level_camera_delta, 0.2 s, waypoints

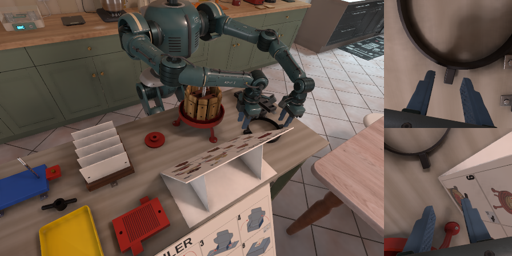R 252 564 600, -1 100 0, 21 0 -98, 36. L 491 628 686, -1 100 0, -23 0 97, 36. Base. Camera 677, 4 71 70, 100 -6 0

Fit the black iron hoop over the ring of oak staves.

R534529530500500499500 L500500500 B500500500
